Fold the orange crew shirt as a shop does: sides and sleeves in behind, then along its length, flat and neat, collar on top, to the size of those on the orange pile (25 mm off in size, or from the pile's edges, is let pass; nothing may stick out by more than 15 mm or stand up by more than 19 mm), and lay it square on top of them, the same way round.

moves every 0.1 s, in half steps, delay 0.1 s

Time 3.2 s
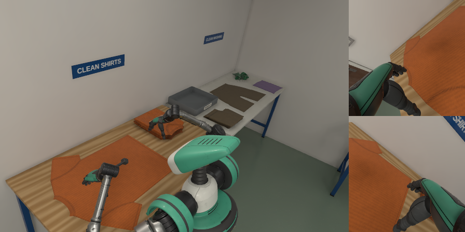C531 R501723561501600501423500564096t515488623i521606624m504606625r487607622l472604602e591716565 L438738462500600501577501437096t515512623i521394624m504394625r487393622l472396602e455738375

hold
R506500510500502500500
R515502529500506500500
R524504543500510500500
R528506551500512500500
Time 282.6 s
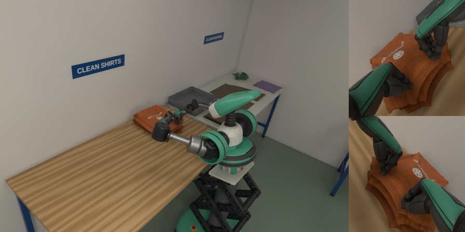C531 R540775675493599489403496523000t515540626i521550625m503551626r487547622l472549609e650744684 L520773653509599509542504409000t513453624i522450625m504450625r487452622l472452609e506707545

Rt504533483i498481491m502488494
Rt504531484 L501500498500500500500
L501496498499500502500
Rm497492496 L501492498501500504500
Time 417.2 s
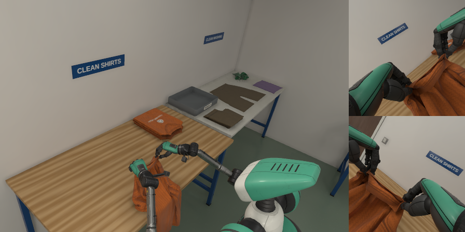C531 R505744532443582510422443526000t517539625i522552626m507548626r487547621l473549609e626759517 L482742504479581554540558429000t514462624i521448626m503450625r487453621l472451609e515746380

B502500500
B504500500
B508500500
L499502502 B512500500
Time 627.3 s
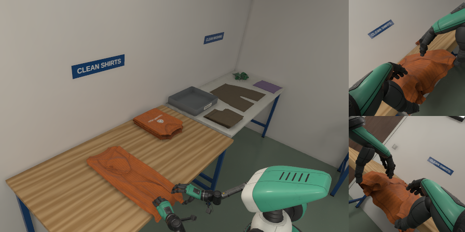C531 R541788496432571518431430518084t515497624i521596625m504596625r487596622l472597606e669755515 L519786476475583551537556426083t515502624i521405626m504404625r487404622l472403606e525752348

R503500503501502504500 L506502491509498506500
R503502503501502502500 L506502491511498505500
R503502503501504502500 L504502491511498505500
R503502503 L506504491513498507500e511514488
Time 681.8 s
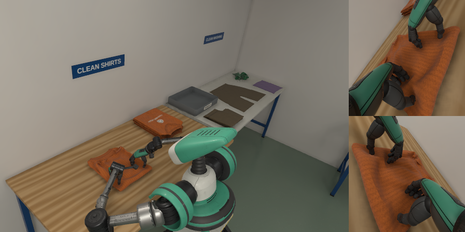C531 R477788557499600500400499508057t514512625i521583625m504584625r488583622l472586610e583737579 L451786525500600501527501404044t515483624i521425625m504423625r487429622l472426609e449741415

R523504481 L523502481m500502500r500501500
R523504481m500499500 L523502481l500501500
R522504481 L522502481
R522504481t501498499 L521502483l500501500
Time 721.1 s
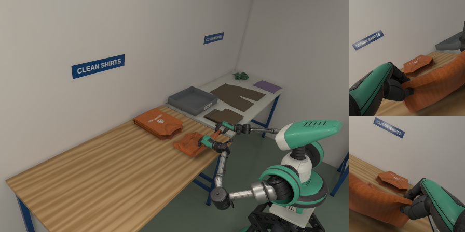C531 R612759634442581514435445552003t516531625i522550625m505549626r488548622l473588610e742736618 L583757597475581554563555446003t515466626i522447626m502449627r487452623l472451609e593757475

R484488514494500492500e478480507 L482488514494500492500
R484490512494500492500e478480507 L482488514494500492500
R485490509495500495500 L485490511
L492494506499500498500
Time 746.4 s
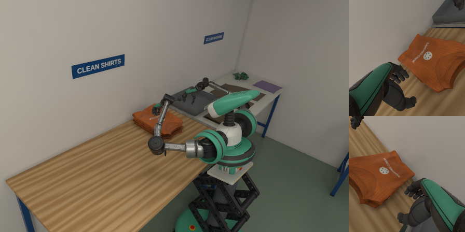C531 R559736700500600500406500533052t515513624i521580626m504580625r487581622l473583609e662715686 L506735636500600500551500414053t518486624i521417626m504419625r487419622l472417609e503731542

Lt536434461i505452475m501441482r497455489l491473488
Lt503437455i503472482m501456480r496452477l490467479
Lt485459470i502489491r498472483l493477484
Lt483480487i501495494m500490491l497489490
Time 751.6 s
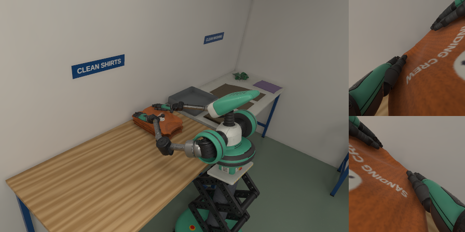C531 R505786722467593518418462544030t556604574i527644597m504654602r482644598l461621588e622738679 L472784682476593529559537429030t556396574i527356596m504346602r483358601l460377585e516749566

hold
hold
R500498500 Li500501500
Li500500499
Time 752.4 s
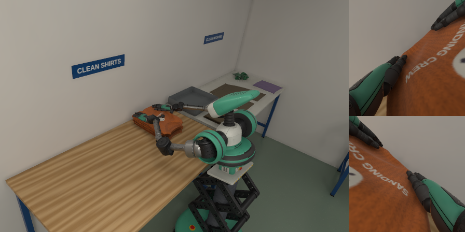C531 R505787722467593518418462544030t556604574i527644597m504654602r482645598l461621588e622738679 L472785682476593529559537429030t556396574i527356596m504346602r483358601l460377585e516749566

R501506498 L500506500r500501500
L501506498r499497496
R500504500 L501504498i500502502
Lr499495494
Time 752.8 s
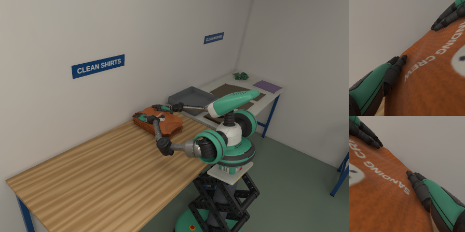C531 R505788722467593518418462544030t556604574i527644597m504654602r482645598l461621588e622739679 L472786682476593529559538429030t556396574i526356596m504346602r483360603l460377585e517750566

hold
Lr500501500
Li501501502r500501500
Lr500497496
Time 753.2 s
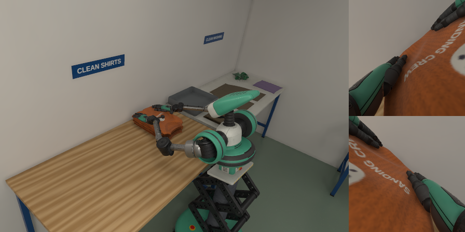C531 R505788722467593518418462544030t556604574i527644597m504654602r482645597l461621588e621739679 L472786682476593529559538429029t556396574i526357596m504346602r482358601l460377585e517750566

Rm500499500 Li501502503r500495493
Lr500494492
Lr500496495
hold
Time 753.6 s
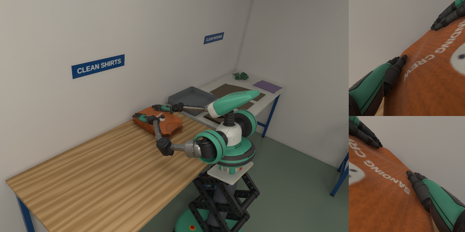C531 R505788722467593518418462544029t556604574i527644597m504653602r482645597l461621588e621739679 L472786682476593529559538429029t556396574i527357597m504346602r483358601l460377585e517750566

Li500501501r500501500
R501502498 L500502500
R501504498 Lr499497496
R500506500m500500501 L500504500r499495494
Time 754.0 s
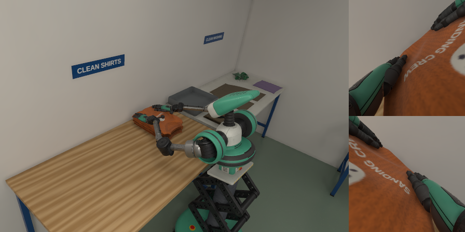C531 R505789722467593518418462544030t556604574i527644597m504653601r482645597l461621588e622739679 L472786682476593529559538429029t556396574i527357598m504346602r483360603l460377585e517750566

R500506500 Li499501501r499495493
hold
Li500501501r500501500
Li500501501
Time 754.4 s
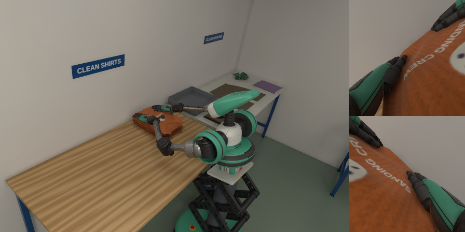C531 R505789722467593518418462544030t556604574i527644596m504654601r482645597l461621588e621739679 L472787682476593529559538429029t556396574i527357597m504346601r482357600l460377585e517750566

L500502500r500497496
Li500501501r500495494
Rm500499502 Lr500495493
R500502500 L500502500r500496494
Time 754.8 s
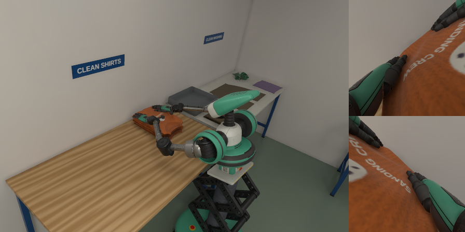C531 R506789722467593518418462544030t556604574i527644596m504654601r482645597l461621588e621739679 L472787682476593529559538429030t556396574i527356596m504346601r483358601l460377585e517750566

Rm500498502 Lr500501500
R500504500m500500499 L500504500m500501501
R500504500m500499500
Rm500498502 Lr499495494
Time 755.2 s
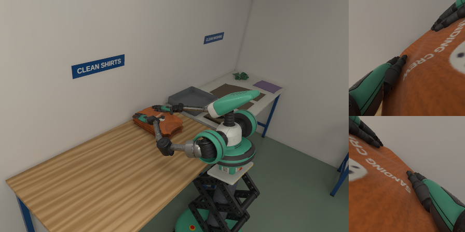C531 R505790722466592518418462544030t556604574i527644596m504654601r482645597l461621588e621739679 L472787682476593529559538429030t556396574i527356596m504346602r483359603l460377585e517750566

Lr499495493
Rr501499501 Lr499495492
Li500502502r500500498
Ri500499501r500499502
Rm500498503 Lm500501502r500501500
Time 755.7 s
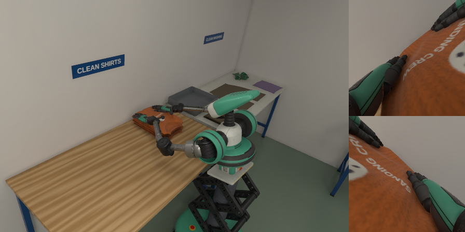C531 R505790722466592518418462544030t556604574i527644596m504654601r483645597l461621588e621740679 L472787682476593529559538429030t556396574i527356596m504346601r482357600l460377585e517750566

Li500502503r500497495
Rm500497503 Lr500496494
Rt500499501 Lm500501501r500495493
Rr500499501 Lm500500499r500496494
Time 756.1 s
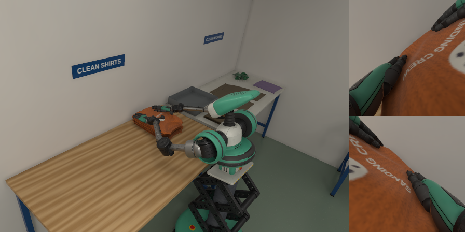C531 R505790722466592518418462544029t556604574i527643597m505653602r483645598l461621588e621740679 L472787682476592529559538429030t556396574i527356597m504346602r483358601l460377585e517750566

Rt499500501r500499500 Lm500501500r500501500
Lr500501500
Lm500502502r500501500
R500500500t500500499 L500500500r499496494
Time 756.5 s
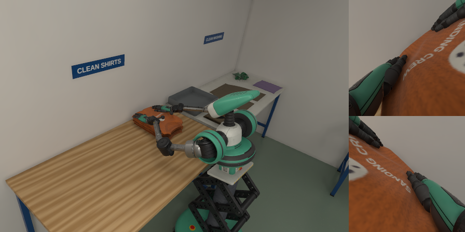C531 R505790722466592518418462544029t555604575i527643597m505653602r483645597l461621588e621740679 L472787682476592529559538429029t556396574i527356597m504347601r483359602l460377585e517750566

R500496500t501500499m499499502 L500496500r499495493
R500490500t501500499 L500492500i500502502r499495492
R500488500 L500486500r500497495
R500484500m500499501 L500484500m500500501r500501500
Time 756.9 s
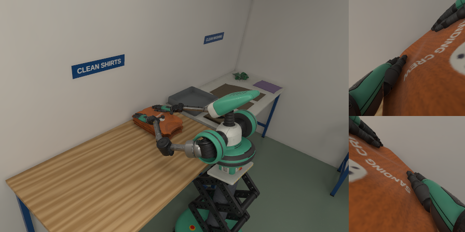C531 R505789722467593518418462544029t556604574i527643597m504653603r483645597l461621588e622739679 L472786682476593529559538429029t556396574i527357598m504347602r482357600l460377585e517750566

R500482500 L500480500i500501500m500499500
R500478500m500501499 L500478500i500499499m500499499r500501501
R502476499m500501498r500501500e503482505 L500474500i500498498r500496495e490486497
R501472498 L500472500r500495494
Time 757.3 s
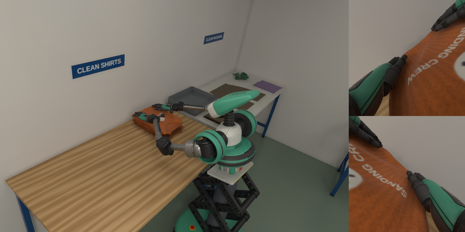C531 R505786722467593518418462544029t556604574i527643597m504652603r483644598l461621587e622738679 L472783682476593529559537429028t556396574i527358598m504347602r483360604l460377585e516749566

R500468500 L500470500
R501466498r500500499 L502466499
R504460501r500501498 L501462496
R508456500499498496500r500500499 L502458492497502497500
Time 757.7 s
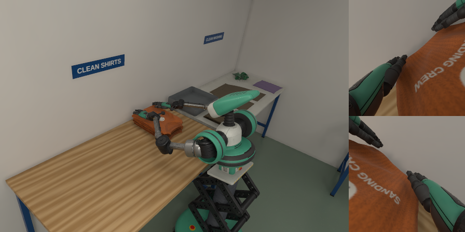C531 R506780722467593518418462544029t556604574i527643597m504653602r483645598l461621587e623734680 L472777682476593529559537429029t556396574i527357597m504347602r483358602l460377585e515746566

R515450500496496493500r500499501 L504452486493504494500
R519442499494494490500 L507446481491506494500
R525440498494492490500 L507444475489508493500
R529440501493492488500 L507442475490508491500
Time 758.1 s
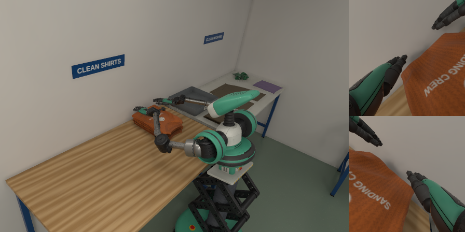C531 R508770722470594515416467543029t556604574i527643597m504653602r483645597l461621587e625730682 L473768680479594526558533426029t556396574i527357597m504346602r483358602l460377585e512742565

R529440499493492488500 L507442475490506491500
R527442499493494488500e507464504 L508446475490506491500e487466493
R527446499495494488500 L507450475490504491500
R526450496495496488500 L508450475490504491500
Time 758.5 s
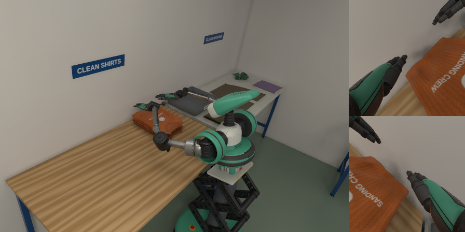C531 R514759722478597510412476540029t556604574i527643597m504653602r483644598l461621587e627724684 L475757674486597520556524421029t556396574i527357597m504346602r483358602l460377585e510736563

R526454496494496490500 L508454475490504491500
R526456496492496490500 L508456477492504492500
R525456498492496490500 L508458477492504492500
R526460496494496490500 L510460478492504492500
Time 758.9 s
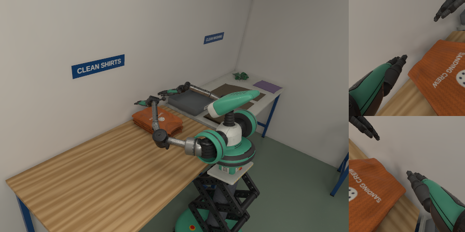C531 R519749721485599505409484538029t556604574i527643597m504653602r483644598l461621587e628718684 L476748669492599514555516418029t556396574i527357597m504346602r483358602l460377585e508731562

R524462496494498492500 L508462477494502492500
R524464496494498492500 L507464479494502492500
R522466495494498492500 L507466479494502492500
R517476496496498493500 L506474485493502494500
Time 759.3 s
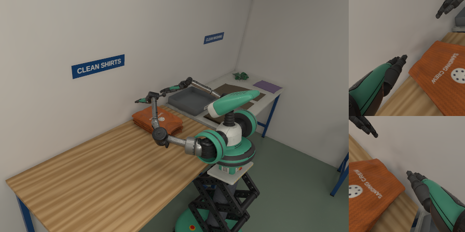C531 R525741721491600501408491537029t556604574i527643597m504653602r483644598l461621587e629715684 L478740664498600509554509416029t556396574i527357597m504346602r483358602l460377585e508727561

hold
hold
hold
hold
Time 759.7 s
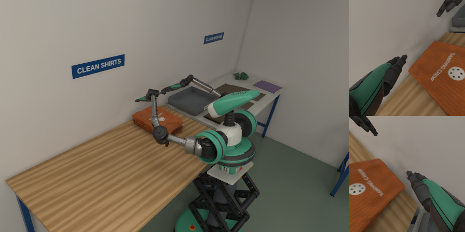C531 R527738720494600499407495536029t556604574i527643597m504653602r483644598l461621587e629713684 L479737662500600506554505416029t556396574i527357597m504346602r483358602l460377585e508725562

R513498491 L513498489
R525496482501498498500 L524498477
R538496475e547496510 L533496467498502499500
R543494470501498498500 L536496464
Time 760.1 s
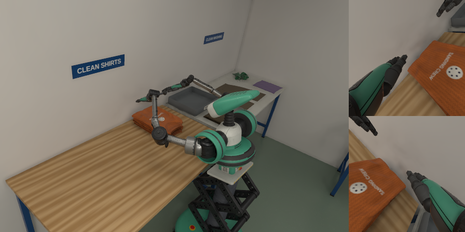C531 R529738719494600499407495536029t556604574i527643597m504653602r483644598l461621587e632714684 L481737660500600506554505416029t556396574i527357597m504346602r483358602l460377585e507726560

R550496467 L544496460496502499500e487506464
R553494462501498496500 L547496454
R558494459 L550494451496502501500
R561492458499498496500 L553494448496502499500
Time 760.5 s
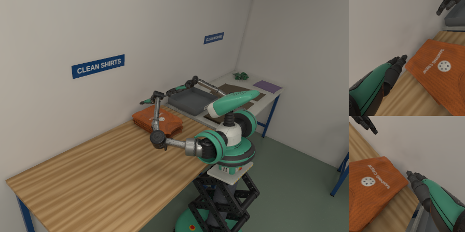C531 R539738712495600500406496535029t556604574i527643597m504653602r483644598l461621587e643714686 L489737652500600505553504415029t556396574i527357597m504346602r483358602l460377585e504728552

R561494458499498496500 L555494448494502498500
R558496459499498496500 L550494451494502498500
R551496464499498496500 L544496458
R545496468499498496500e541494494 L539496461496502499500
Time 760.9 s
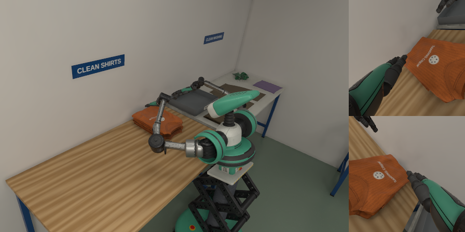C531 R551737704497600500406498534029t556604574i527643597m504653602r483644598l461621587e655714686 L500735642500600503552502415029t556396574i527357597m504346602r483358602l460377585e503730545

R538496473 L534496465496502499500
R533496477 L530496473
R520500487 L519498484
hold
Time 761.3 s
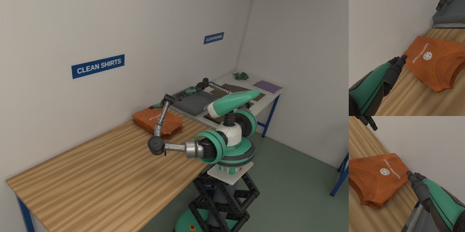C531 R559736698499600500406499533029t556604574i527643597m504653602r483644598l461621587e663714685 L507735635500600501551501414029t556396574i527357597m504346602r483358602l460377585e502730541

R500500500 L500500500498500499500
R500500500501500498500
hold
hold
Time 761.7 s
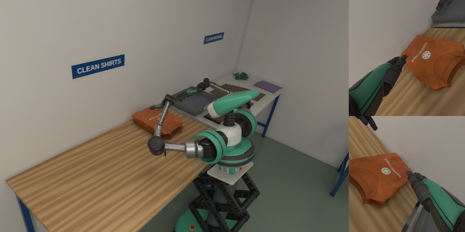C531 R560736698500600500406500533029t556604574i527643597m504653602r483644598l461621587e664714685 L508735634500600500551500414029t556396574i527357597m504346602r483358602l460377585e502730541

R499508498500496500500 L499508502500504500500
R497520497500494500500 L499520504500506500500
R494530498498494499500 L498530506500506500500
R492532498500492500500 L500532506498506499500
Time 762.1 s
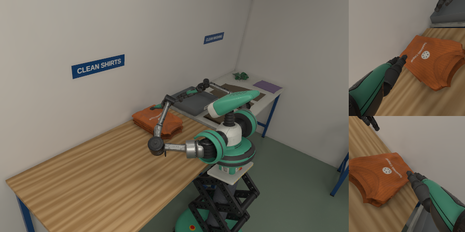C531 R560738697500600500405500531029t556604574i527643597m504653602r483644598l461621587e664715685 L508737635500600500549500413029t556396574i527357597m504346602r483358602l460377585e502731540

R493536496501492498500 L500534506498508499500
R493540496501490498500 L500540508498510499500
R491544496498490499500 L500544508500512500500
R491548496500488500500 L499548510501512498500
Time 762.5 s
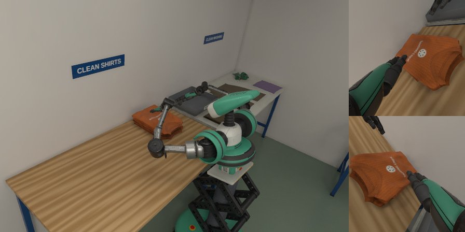C531 R558745697501600500403501526029t556604574i527643597m504653602r483644598l461621587e663717685 L508744636500600499544499410029t556396574i527357597m504346602r483358602l460377585e503734540

R491550494501488498500 L499550510501512498500e503516488
R491550494501488498500 L499550510498512499500
R489550495500488500500 L499548510500512500500
R491550496500488500500 L501548511500512500500
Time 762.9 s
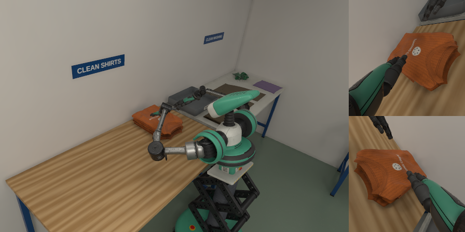C531 R557755696502600500402502517029t556604574i527643597m504653602r483644598l461621587e663720686 L507754638501600498536498407029t556396574i527357597m504346602r483358602l460377585e503738538

R491548496500490500500e496508501 L500546508500510500500
R493544496501492498500 L500542508498510499500
R493536496500492500500 L500538508498508499500
R493532496500492500500 L500532508500508500500
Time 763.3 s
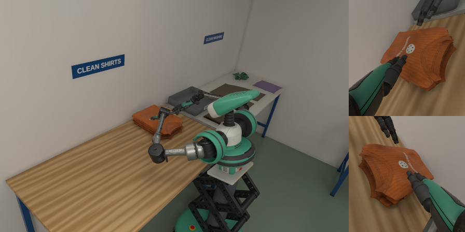C531 R555765695503600500401503510029t556604574i527643597m504653602r483644598l461621587e661722686 L507763640501600497529497404029t556396574i527357597m504346602r483358602l460377585e504742537

R495530497500492500500 L498530506500506500500
R495526497500494500500 L499524504500506500500
R499516498 L501516502
hold
